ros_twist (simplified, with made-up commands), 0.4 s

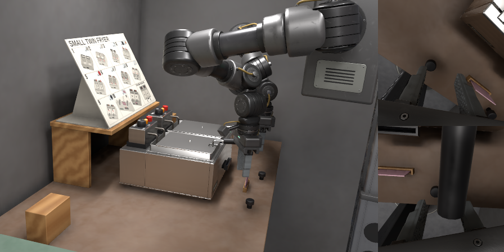R 293 -134 906, 0 0 -100, 42 -91 0, 44. L 280 112 903, 1 0 -100, 56 -83 0, 44. Base. Camera 0 1235 1378, 37 -88 -29, -91 -40 6

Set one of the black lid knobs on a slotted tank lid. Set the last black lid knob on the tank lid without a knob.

right_twist: {linear: {x: -0.045, y: 0.020, z: -0.129}, angular: {x: 0.00, y: 0.00, z: 0.43}}
right_gripper: {position: 0.044}
left_twist: {linear: {x: -0.058, y: 0.004, z: -0.126}, angular: {x: 0.00, y: 0.00, z: 0.14}}
left_gripper: {position: 0.044}
cmd_vel: {linear: {x: 0.000, y: 0.000}, angular: {z: 0.000}}
